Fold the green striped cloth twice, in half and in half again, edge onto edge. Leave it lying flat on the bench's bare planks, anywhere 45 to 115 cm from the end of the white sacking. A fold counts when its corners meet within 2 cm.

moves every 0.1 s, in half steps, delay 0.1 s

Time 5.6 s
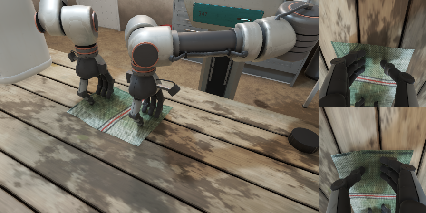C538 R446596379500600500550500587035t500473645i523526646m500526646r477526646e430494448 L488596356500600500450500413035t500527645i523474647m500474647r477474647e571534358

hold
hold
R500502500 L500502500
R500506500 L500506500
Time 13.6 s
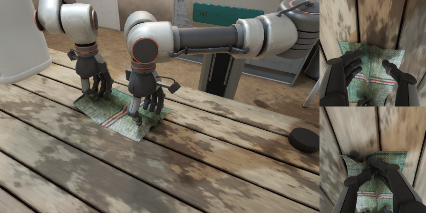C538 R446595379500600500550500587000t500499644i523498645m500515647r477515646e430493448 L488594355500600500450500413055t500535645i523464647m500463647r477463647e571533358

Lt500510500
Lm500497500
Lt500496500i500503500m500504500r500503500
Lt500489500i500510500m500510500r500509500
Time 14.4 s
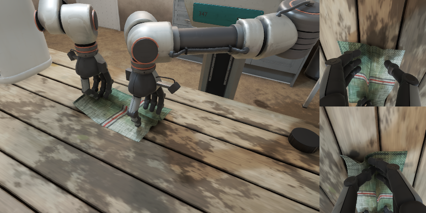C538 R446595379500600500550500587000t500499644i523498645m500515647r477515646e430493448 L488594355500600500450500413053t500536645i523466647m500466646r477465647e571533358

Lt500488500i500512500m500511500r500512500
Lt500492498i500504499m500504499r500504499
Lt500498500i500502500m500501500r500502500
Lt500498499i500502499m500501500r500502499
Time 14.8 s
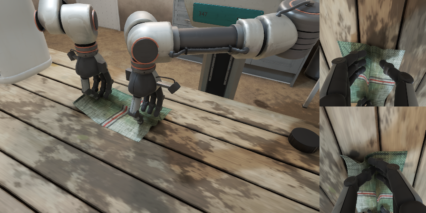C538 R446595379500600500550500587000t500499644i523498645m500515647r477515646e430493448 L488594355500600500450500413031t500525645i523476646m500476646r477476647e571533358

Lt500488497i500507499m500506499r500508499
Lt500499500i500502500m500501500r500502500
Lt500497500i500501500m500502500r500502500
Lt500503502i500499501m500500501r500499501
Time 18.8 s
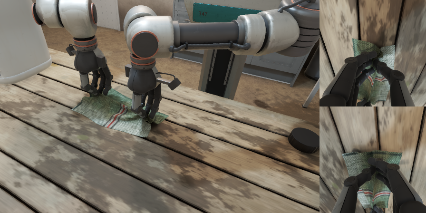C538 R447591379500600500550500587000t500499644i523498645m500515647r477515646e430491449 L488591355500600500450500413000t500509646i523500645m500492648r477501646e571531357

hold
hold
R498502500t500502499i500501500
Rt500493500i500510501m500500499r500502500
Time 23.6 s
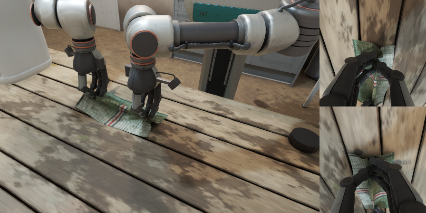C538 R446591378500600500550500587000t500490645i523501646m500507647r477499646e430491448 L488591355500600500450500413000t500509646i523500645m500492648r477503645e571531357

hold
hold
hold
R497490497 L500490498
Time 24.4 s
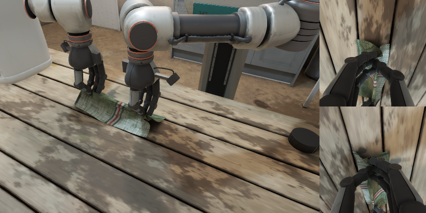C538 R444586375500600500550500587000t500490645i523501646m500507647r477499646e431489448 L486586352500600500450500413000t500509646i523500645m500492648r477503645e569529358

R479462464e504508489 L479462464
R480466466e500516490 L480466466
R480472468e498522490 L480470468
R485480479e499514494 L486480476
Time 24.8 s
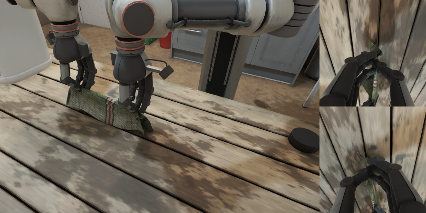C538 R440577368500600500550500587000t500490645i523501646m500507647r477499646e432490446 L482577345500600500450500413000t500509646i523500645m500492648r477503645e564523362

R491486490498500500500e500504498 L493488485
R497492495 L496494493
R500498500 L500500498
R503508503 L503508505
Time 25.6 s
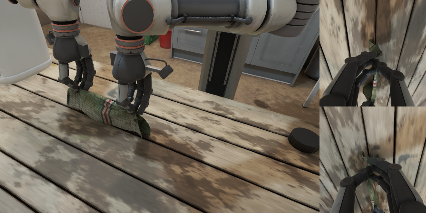C538 R440579368496600495549507587000t500490645i523501646m500507647r477499646e431491447 L482579345497600493451492413000t500509646i523500645m500492648r477503645e565522361

R521530536469500517500 L521530538473500516500
R521532536469500517500 L521532536471500517500
R520534534471500517500e501476520 L520534534471502517500
R521534536473500516500e497492513 L520534534471502517500
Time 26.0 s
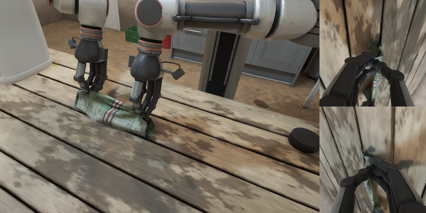C538 R444586376483594472547533582000t500490645i523501646m500507647r477499646e429485456 L486586352484594471454467418000t500509646i523500645m500492648r477503645e576525353

R520532534473500516500e491508512 L518532535471500517500
R518528533473500515500 L518526535475500514500
R515520527476500514500 L517520531480500511500
R510510518 L513512522489500507500
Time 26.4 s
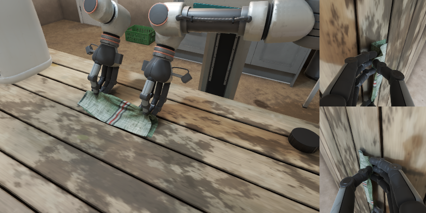C538 R448592383474584453541554573000t500490645i523501646m500508647r477499645e427486459 L490592359473584453458446427000t500508646i523500645m500492648r477503645e579526351

R507504511497502503500 L507508513
R503502505
hold
hold
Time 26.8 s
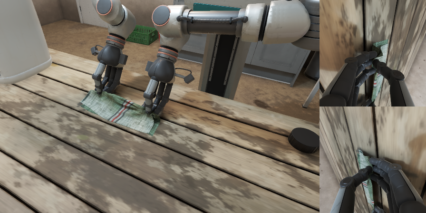C538 R450593385471582450541557571000t500490645i523501646m500508647r477499645e426488459 L491593362471582450460443429000t500508646i523500645m500492648r477503645e579526352

hold
Rt500505497i500502500m500496498r500501500 Lt500494497i500498501m500506498r500498501
Rt500496499i500511501m500505499r500512501 L500498500t500504499i500488502m500497499r500487502
Rt500486500i500517501m500515500r500523502 Lt500515499i500479502m500486499r500481501
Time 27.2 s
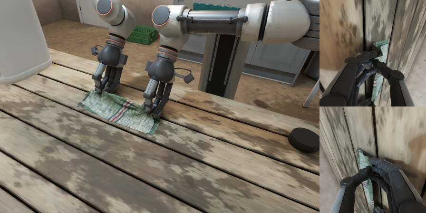C538 R450593385471582450541557571000t500490645i523502645m500508647r477500646e426488459 L491593362471582450459443429000t500508646i523500645m500491648r477502646e579526352

Rt500482501i500522501m500517500r500520501 Lt500519499i500482500m500484498r500478500
Rm500515500r500518500 Lt500517500i500482500m500485499r500483500
Rt500491500i500511500 Li500489500m500491500r500487500
Lt500505500
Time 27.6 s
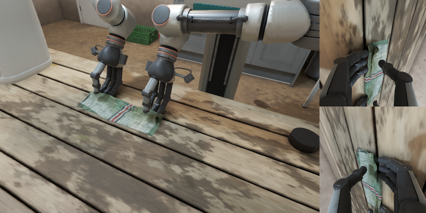C538 R450593385471582450541557571031t500475645i523523647m500524647r477522647e426488459 L491593362471582450459443429030t500525645i523479646m500477646r477480646e579526352

Ri500502500r500503500
hold
hold
hold
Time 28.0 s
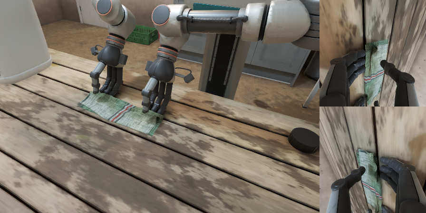C538 R450593385471582450541557571035t500473645i523526646m500526646r477526646e426488459 L491593362471582450459443429036t500528645i523474647m500474647r477475646e579526352

R500498502 L502498501
R503498505 L503498505
R506496509501500498500 L506498509501500498500
R509496514505500497500 L507496515503500497500
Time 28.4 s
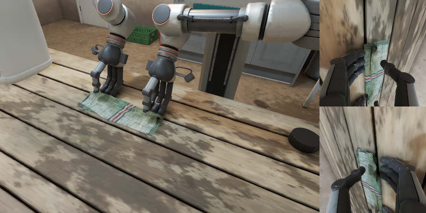C538 R450593386472582451541557571036t500473645i523526646m500526646r477526646e426488460 L492593363472582451459443429036t500528645i523474647m500474647r477475646e579526351

R510494518507500496500 L510494518507500496500
R511488522511500493500 L513488522511498493500
R513478522514500491500 L513478522514500491500
R510472516517500492500 L508472519514508489500
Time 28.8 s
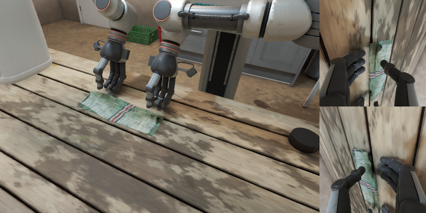C538 R453591390475586456543550575036t500473645i523526646m500526646r477526646e426486462 L494591367475586456458449425036t500528645i523474647m500474647r477474646e579525351

R501472506513500493500 L504472507510518490500
R496472499511498493500 L498474499506528490500
R494472499509498494500 L495472497504534489500
R489470498509500494500 L491472498503536487500
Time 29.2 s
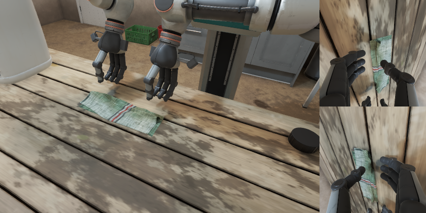C538 R453584392480591464545541580036t500473645i523526646m500526646r477526646e427480465 L495585369476591466442458430036t500528645i523474647m500474647r477474646e581522350

R485472499511500493500 L487472499503536487500
R482474500511500493500 L485474497504536489500
R479476499509500494500 L481476496504536489500
R477478499509500496500 L479480497504534489500
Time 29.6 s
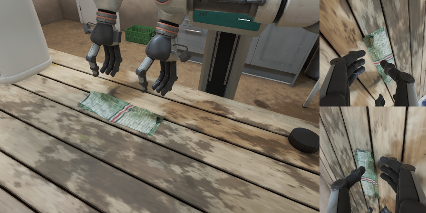C538 R450578392484595472547532582036t500473645i523526646m500526646r477526646e426479470 L492579368477594475422466448036t500528645i523474647m500474647r477474646e582519350

R475480500509500496500 L477482497502534489500
R475482500511500493500 L475484498502536489500
R473482500511500493500 L472486496504536489500
R471484500509500494500 L470488497504536489500
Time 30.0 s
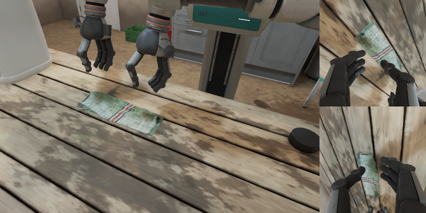C538 R445574392488597479548524585036t500473645i523526646m500526646r477526646e425480473 L487575368479596483408475470036t500528645i523474647m500474647r477474646e578517352

R471486500509500496500 L470490497504536489500
R471488500509500496500 L470492497502536489500
R471488499509500494500 L470494497502536489500
R471488499509502494500 L469496497504536489500
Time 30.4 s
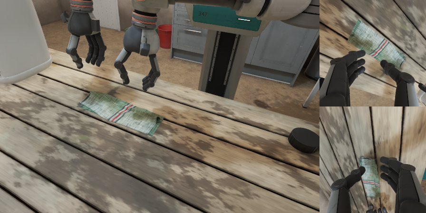C538 R438571392492599486548516586036t500473645i523526646m500526646r477526646e424481474 L480573367484598490401484496036t500528645i523474647m500474647r477474646e572517356

R469490501511502495500 L469496497504536489500
R469492501511500495500 L470496497502536489500
R469492499509500494500 L470498497502536489500
R471492499509500494500 L469500497502536489500
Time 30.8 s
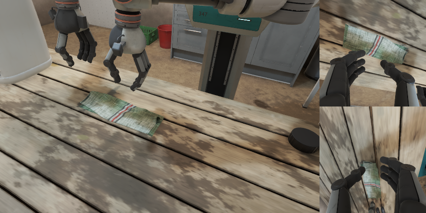C538 R432569392497600494549507587036t500473645i523526646m500526646r477526646e424483473 L474572366491600497403492523036t500528645i523474647m500474647r477474646e563517362

R475492500507500496500 L469500497502536489500
R482494500505500497500 L473500498502530491500
R488498501504500499500 L479500499501522494500
R492500500502500500500 L487500499499514496500
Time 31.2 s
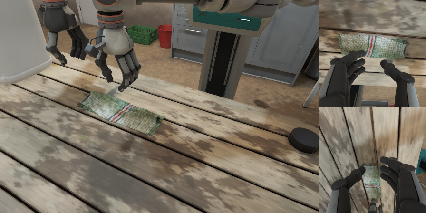C538 R427567392500600499550501587036t500473645i523526646m500526646r477526646e424484472 L468572366499600500411499546036t500528645i523474647m500474647r477474646e552517373

R498500499
hold
hold
hold
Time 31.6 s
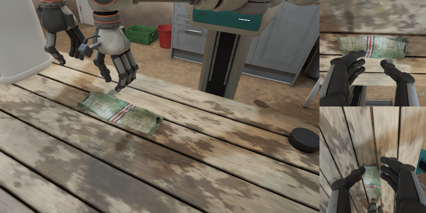C538 R426567392500600500550500587036t500473645i523526646m500526646r477526646e424484471 L467572366500600500413500549036t500528645i523474647m500474647r477474646e549517377

R498506492499504502500
R498516482497508503500
R499532467495514505500
R498546455492522508500
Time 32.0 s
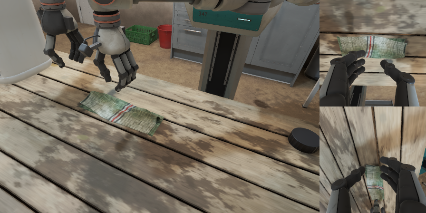C538 R426570389499600498553502585036t500473645i523526646m500526646r477526646e424484470 L467572366500600500413500549036t500528645i523474647m500474647r477474646e549517377

R497556453490524510500
R496560458490526510500
R498564466488526511500e507522459
R500566475488524509500
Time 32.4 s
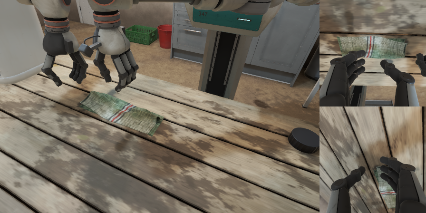C538 R425582379490599493568512573036t500473645i523526646m500526646r477526646e427487459 L467572366500600500413500549036t500528645i523474647m500474647r477474646e549517377

R501552485491518506500
R499534494495512505500
R500524500
R500520502
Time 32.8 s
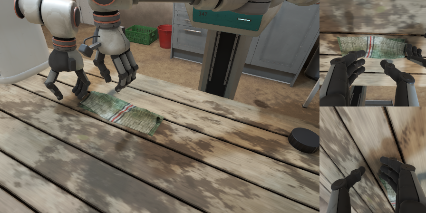C538 R425592376485598489575519563036t500473645i523526646m500526646r477526646e428490453 L467572366500600500413500549036t500528645i523474647m500474647r477474646e549517377

R500514500
R500510498
hold
hold
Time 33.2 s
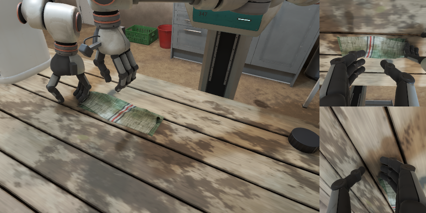C538 R425595376485598489575519563036t500473645i523526646m500526646r477525646e428492452 L467572366500600500413500549036t500528645i523474647m500474647r477474646e549517377

hold
hold
R500502498
R499502496r500502501
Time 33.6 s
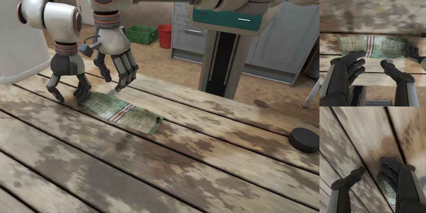C538 R425595376485598488575519563036t500473645i523526646m500526646r477525646e428492452 L467572366500600500413500549036t500528645i523474647m500474647r477474646e549517377

R498502492
R495504489
R495504487r500502501
R497504486
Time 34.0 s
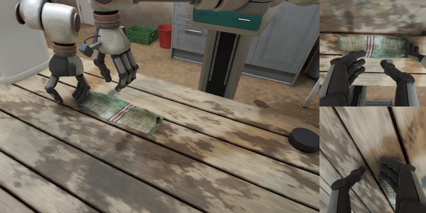C538 R425595375485598489575519563036t500473645i523526646m500526646r477525646e428492451 L467572366500600500413500549036t500528645i523474647m500474647r477474646e549517377

R497504488
R496504491r500502502
hold
hold
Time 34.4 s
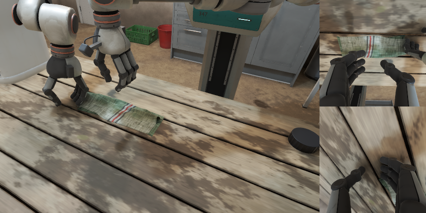C538 R424595372485598488575519563036t500473645i523526646m500526646r477526647e429493449 L467572366500600500413500549036t500528645i523474647m500474647r477474646e549517377

Rr500502501
hold
R498504500r500503501
R499496502
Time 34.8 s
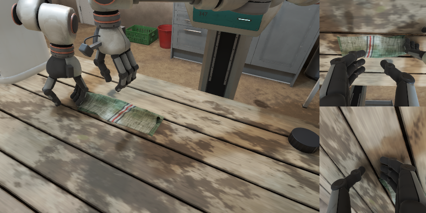C538 R424595372485598488575519563036t500473645i523526646m500526646r477526647e429493449 L467572366500600500413500549036t500528645i523474647m500474647r477474646e549517377

R498486509
R495476524503490497500
R490472537508480492500r500499499
R488478546510474490500r500498499
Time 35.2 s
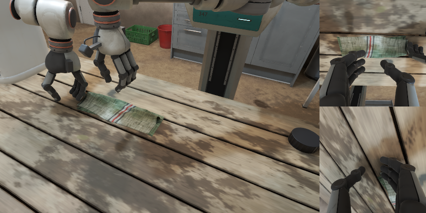C538 R424591376487599490572517568036t500473645i523526646m500526646r477528648e428492452 L467572366500600500413500549036t500528645i523474647m500474647r477474646e549517377

R487486548512472489500
R487494550512470489500
R487498550512472489500
R490500537510480491500
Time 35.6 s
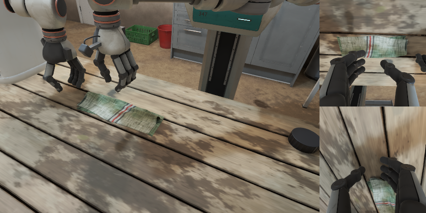C538 R421588387497600496557505582036t500473645i523526646m500526646r477526647e423493462 L467572366500600500413500549036t500528645i523474647m500474647r477474646e549517377

R493500522507488494500
R498500509503494497500
R500500502500498500500
R500500500
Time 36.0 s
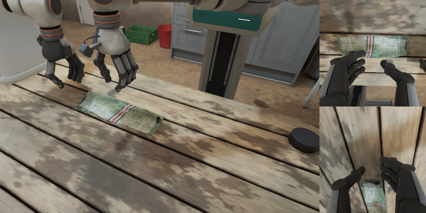C538 R420588391500600500549500587036t500473645i523526646m500526646r477526647e422494466 L467572366500600500413500549036t500528645i523474647m500474647r477474646e549517377

hold
hold
R507502496502496500500e499506496
R516506490502492500500
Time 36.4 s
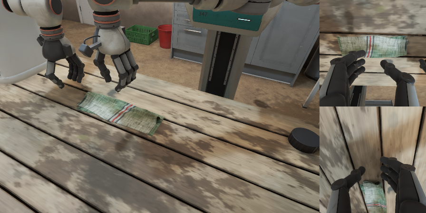C538 R420588391500600500549500587036t500473645i523526646m500526646r477526647e422494466 L467572366500600500413500549036t500528645i523474647m500474647r477474646e549517377

R530512481502486500500
R543514472502480500500
R551514470504478499500
R549516472504478499500
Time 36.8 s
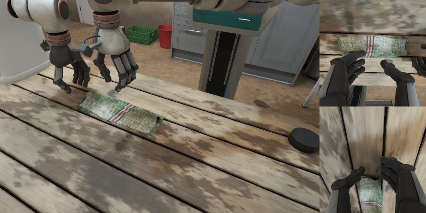C538 R427591386500600502538498592036t500473645i523526646m500526646r477526647e423495461 L467572366500600500413500549036t500528645i523474647m500474647r477474646e549516377

R536514477501484498500
R523510484501488498500e513496475
R509506488e513492476
R496502484e512494481
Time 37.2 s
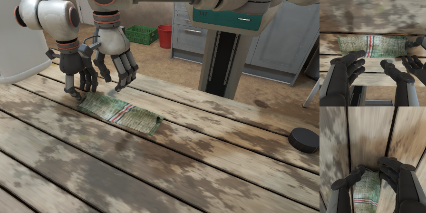C538 R434594382501600504527496596036t500473645i523526646m500526646r477526647e426495453 L467572366500600500413500549036t500528645i523474647m500474647r477474646e549516377

R493504485e509496486
R494506491e507496488
R497508495e506498490
R498510499e504500493
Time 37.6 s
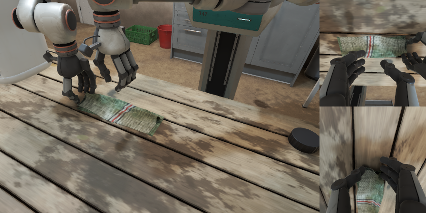C538 R433595380501600504527496596036t500473645i523526646m500526646r477526647e429494449 L467572366500600500413500549036t500528645i523474647m500474647r477474646e549516377

R500510500e503498495
R500508500e503498495
hold
Rt500499500
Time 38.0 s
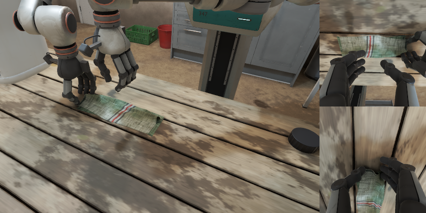C538 R433596379501600504527496596035t500473645i523526646m500526646r477526647e430494448 L467572366500600500413500549036t500528645i523474647m500474647r477474646e549516377

hold
hold
R500504502504500499500
R500504502506500499500
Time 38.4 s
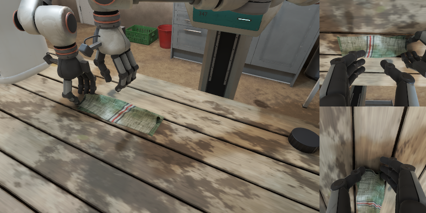C538 R433596379501600504527496596036t500473644i523526646m500526646r477526647e430494448 L467572366500600500413500549036t500528645i523474647m500474647r477474646e549517377

Rt500499501e507498488
Rt500499501
hold
hold
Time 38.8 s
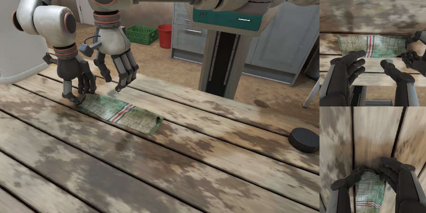C538 R433596379501600505527494596036t500472645i523526646m500526646r477526647e431493446 L467572366500600500413500549036t500528645i523474647m500474647r477474646e549517377

R500506500t500496501i500503500m500503500r500503500
Rt500489501i500509500m500509500r500508500
Rt500487500r500508500
Rt500485500
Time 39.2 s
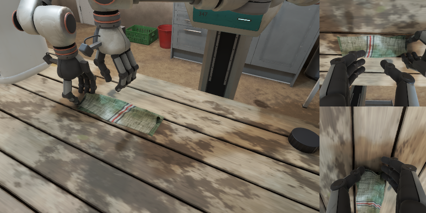C538 R433596379501600505527495596042t500471645i523530647m500531647r477530647e431493446 L467572366500600500413500549036t500528645i523474647m500474647r477474646e549517377

Rt500487500
Rt500490500
hold
Rr500501500
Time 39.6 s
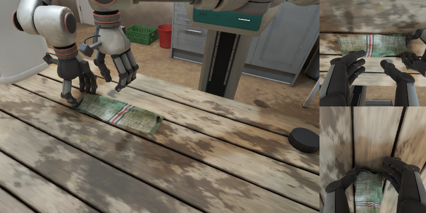C538 R433596379501600505527495596057t500460644i523534646m500535646r477534647e431493446 L467572366500600500413500549036t500528645i523474647m500474647r477474646e549517377

R500504498t500496501
Rt500498501
Rt500499501
Rt500500501
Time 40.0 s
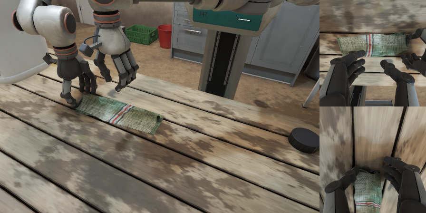C538 R433596379501600505527495596058t500459645i523535646m500535646r477535647e431493446 L467572366500600500413500549036t500528645i523474647m500474647r477474646e549517377

R498504499t500501501
Rt500501501
R500504500t500502501
hold
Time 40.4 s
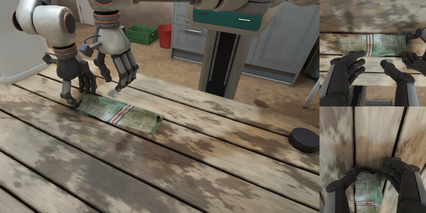C538 R433596379501600505527495596057t500460645i523535646m500535646r477535647e431493446 L467572366500600500413500549036t500528645i523474647m500474647r477474646e549517377

Rt500502500
Rt500503500i500497500m500497500r500497500
R500496500t500509499i500495500m500495500r500495500
R500488498t500511499r500495500
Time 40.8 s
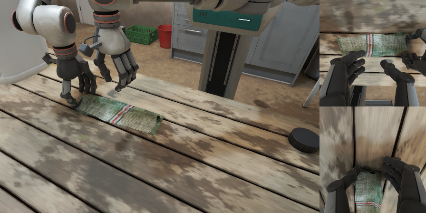C538 R433595379501600505527495596055t500461645i523534647m500534646r477534647e431493446 L467572366500600500413500549036t500528645i523474647m500474647r477474646e549517377

R499490496500494500500t500506500i500495500m500495500r500495500
R499494496496488501500t500505500i500495500m500495500r500495500
R499498496494486501500t500503500i500498500m500499500r500498500
R497502497494488501500t500512497i500494499m500494499r500494499
